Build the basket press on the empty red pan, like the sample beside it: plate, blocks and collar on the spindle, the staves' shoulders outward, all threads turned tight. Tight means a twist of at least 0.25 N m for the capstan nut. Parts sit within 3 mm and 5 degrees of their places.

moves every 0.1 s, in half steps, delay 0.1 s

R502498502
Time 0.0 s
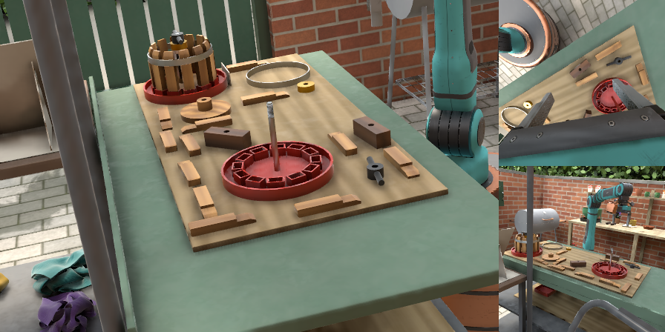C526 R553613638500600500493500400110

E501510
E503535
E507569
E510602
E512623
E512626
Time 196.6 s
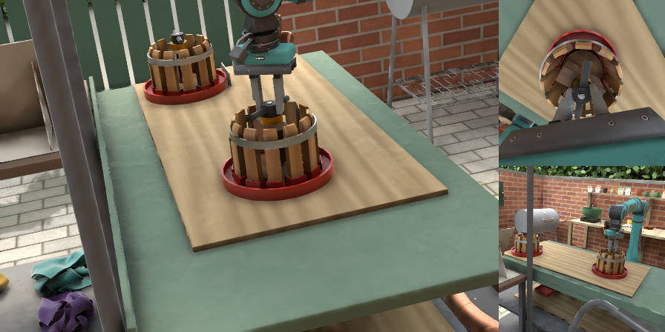C526 R497646612500600500405500532029

hold
hold
R502498499501502502515
hold
hold
hold
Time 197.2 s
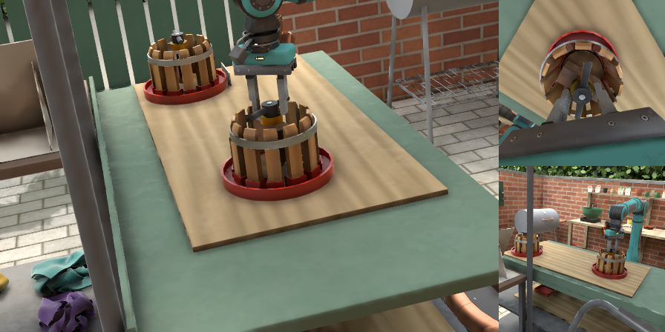C526 R497646612500600500405500532044

R501490502
R501478502
R503454503
R507428502
R514406504
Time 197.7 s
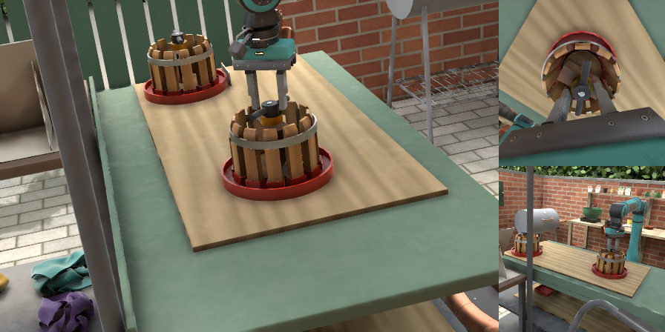C526 R497642612500600501406499533044

R520394504
R523400505
R521418505
R515442506
hold
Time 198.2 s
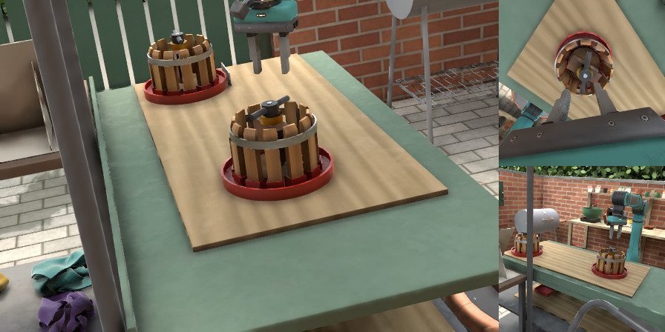C526 R501625612499600501406499533044

R505484502
hold
hold
hold
hold
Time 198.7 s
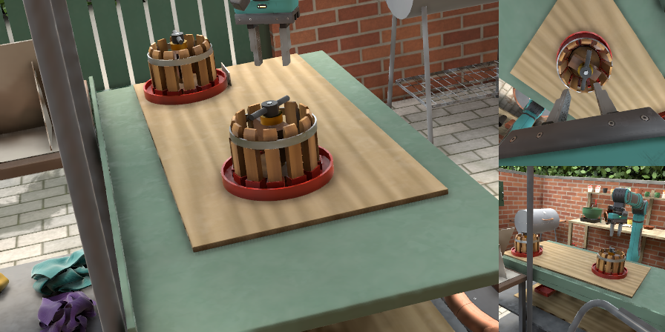C526 R501622612500600500406499533044

hold
hold
hold
hold
hold
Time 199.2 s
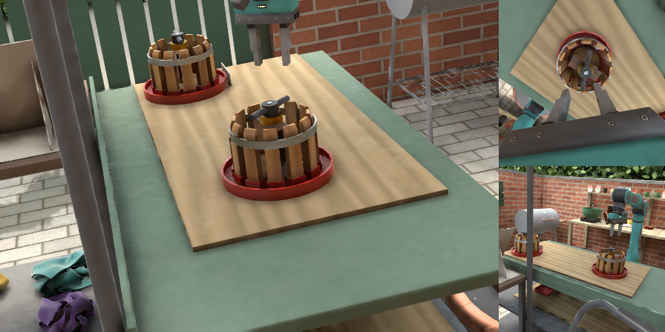C526 R501622612500600500406499533044

done
